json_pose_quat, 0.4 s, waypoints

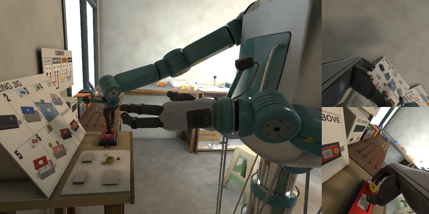R 561 -301 42, 1 0 -100, 9 -100 0, 35, tips 14 22 124, 24 73 125, 7 72 125. L 382 103 257, 60 -80 -1, -78 -59 21, 96, tips 15 12 123, 21 -106 124, 4 -106 125. Camera 375 491 347, -4 -97 -25, -100 3 6
{"right": {"position": [0.561, -0.301, 0.042], "rotation": [0.002, 0.999, 0.043, 0.003], "gripper": 0.035, "thumb": [0.014, 0.022, 0.124], "index": [0.024, 0.073, 0.125], "middle": [0.007, 0.072, 0.125]}, "left": {"position": [0.382, 0.103, 0.257], "rotation": [0.379, 0.666, -0.250, 0.593], "gripper": 0.096, "thumb": [0.015, 0.012, 0.123], "index": [0.021, -0.106, 0.124], "middle": [0.004, -0.106, 0.125]}}

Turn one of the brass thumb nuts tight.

{"right": {"position": [0.561, -0.301, 0.046], "rotation": [0.002, 0.999, 0.044, 0.004], "thumb": [0.015, 0.022, 0.124], "index": [0.024, 0.072, 0.125], "middle": [0.006, 0.072, 0.125]}}
